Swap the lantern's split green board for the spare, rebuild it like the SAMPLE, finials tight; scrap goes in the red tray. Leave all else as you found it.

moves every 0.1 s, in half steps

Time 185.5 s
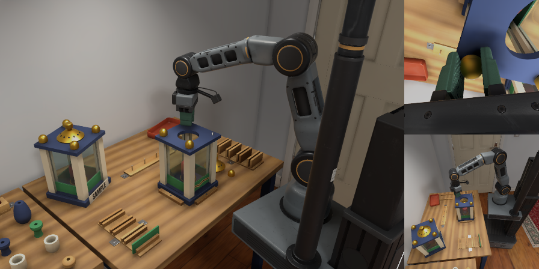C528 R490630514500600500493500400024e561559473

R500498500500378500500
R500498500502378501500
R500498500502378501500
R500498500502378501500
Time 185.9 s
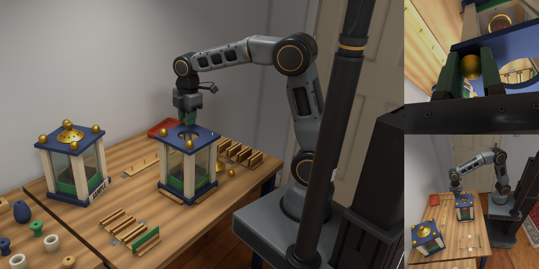C528 R490630514500600500574500433024e561559473

R500500500502378501500
R500500500500378500500
R500498500500380500500
R500496500502380501500
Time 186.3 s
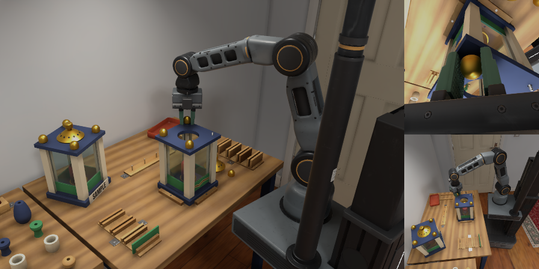C528 R490630514500600500599500516024e561559473

R502496501502386501500
R500498500500428500500
R500500500500474500500
hold
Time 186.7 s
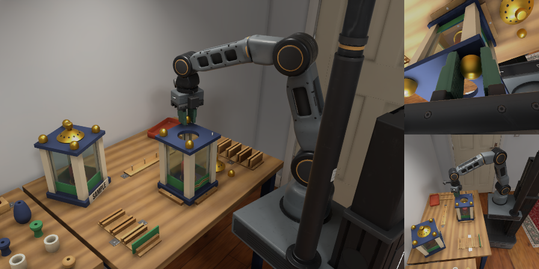C528 R490629514500600500583500556024e562559473

hold
R501476503500510500500
R501456506500526500500
R511450524498556499500
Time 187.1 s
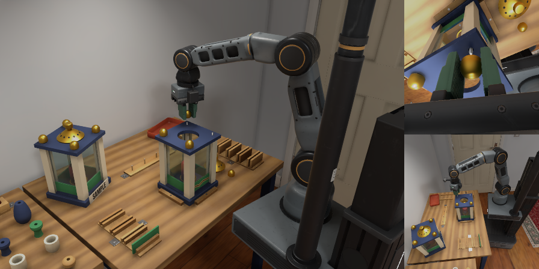C528 R491623515500600500590500544024e563558472

R521464545498584499500
R526504560498602499500
R526546562500608500500
R522576555500612500500
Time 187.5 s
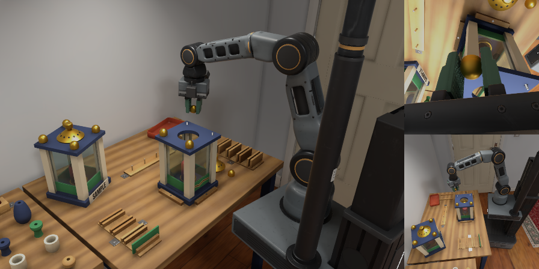C528 R496627527499600500596501471024e562559476

R519586544500612500500
R516590534501612498500
R513592528499610497500
R510594521500612500500
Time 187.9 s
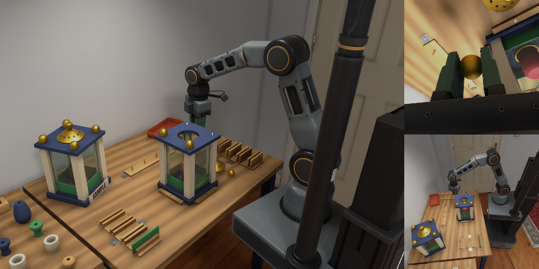C528 R499647534500600500543500410024e558562482

R508596517500612500500
R506596513500612500500
R503596509500610500500
R503590507500604500500
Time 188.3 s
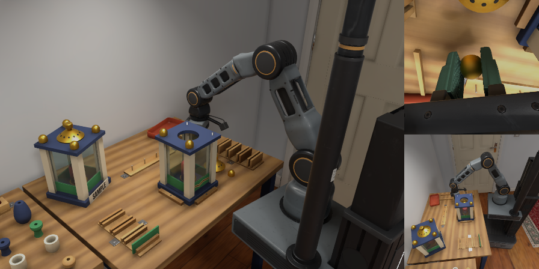C528 R500667537500600500464500407024e552567489

R502582504500592500500
R502566501500560500500
R500550500500528500500
R500534500
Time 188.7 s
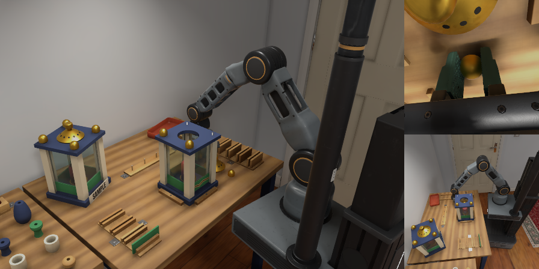C528 R500681537500600500432500427024e546573494

R500522500
R501510498
hold
R500504500500500500500
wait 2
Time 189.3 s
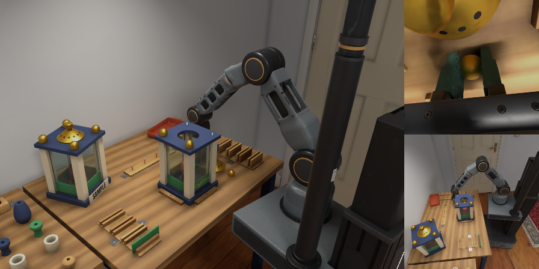C528 R500682537500600500432500427024e546574495

hold
R500502500500500500516
hold
hold
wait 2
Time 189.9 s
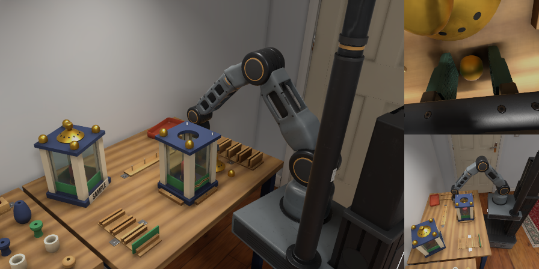C528 R500682537500600500432500427040e545574495

hold
R500492500
R500464500
R498430499
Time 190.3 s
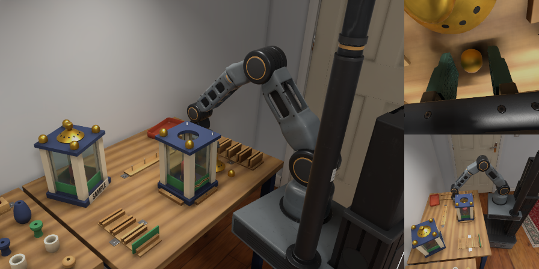C528 R500677537500600500432500427040e547573494

R498398496
R497382493
R495372492498512499500
R492372487498528499500
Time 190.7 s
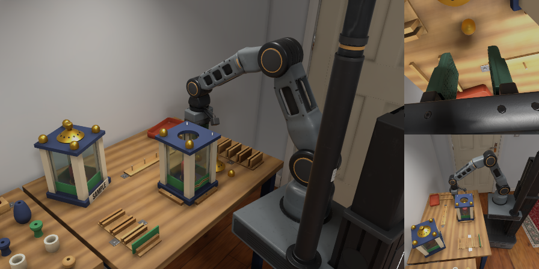C528 R500652536500600500427500431040e555565486

R487372480498560499500
R482374472498588499500
R475378462497604501500
R466386449498608499500
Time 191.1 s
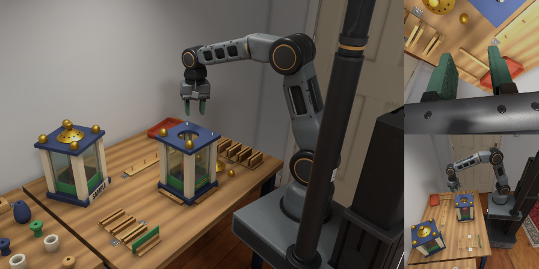C528 R495625529499600500401499489040e561560478

R455402433498608499500
R445422419498606499500
R436454404498606499500
R431486396498606499500
